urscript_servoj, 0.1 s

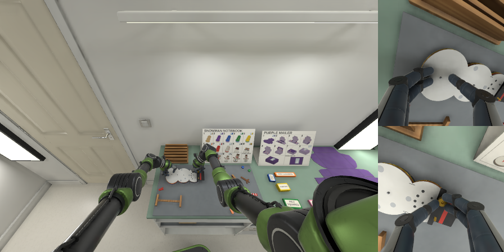R joints 5 28 46 38 -88 68, 593 -193 911, -1 0 -100, 20 -98 0, 7, tips 0 -12 145, 12 10 146, -12 13 147. L joints -10 45 10 62 -62 66, 628 14 909, 1 -21 -98, 2 -98 21, 28, tips 0 23 145, 12 -22 146, -12 -22 146. Torso joints 838. Base. Camera 116 -18 1849, 72 -16 -68, -21 -98 0
servoj([0.0788, 0.4855, 0.8075, 0.6663, -1.5357, 1.1796]) # right
rq_move(242) # right
set_thumb([0.000, -0.012, 0.145]) # right
set_index([0.012, 0.010, 0.146]) # right
set_middle([-0.012, 0.013, 0.147]) # right
servoj([-0.1669, 0.7830, 0.1780, 1.0746, -1.0747, 1.1497]) # left
rq_move(198) # left
set_thumb([0.000, 0.023, 0.145]) # left
set_index([0.012, -0.022, 0.146]) # left
set_middle([-0.012, -0.022, 0.146]) # left
set_torso([0.838])
set_base([0.000, 0.000, 0.0000])

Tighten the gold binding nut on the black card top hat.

servoj([0.0799, 0.4822, 0.8099, 0.6694, -1.5276, 1.1885]) # right
rq_move(255) # right
set_thumb([0.000, -0.004, 0.142]) # right
set_index([0.012, 0.005, 0.144]) # right
set_middle([-0.012, 0.006, 0.144]) # right
servoj([-0.1662, 0.7641, 0.2086, 1.0715, -1.0819, 1.1615]) # left
rq_move(192) # left
set_index([0.012, -0.023, 0.147]) # left
set_middle([-0.012, -0.026, 0.148]) # left
set_base([0.000, 0.000, 0.0004])
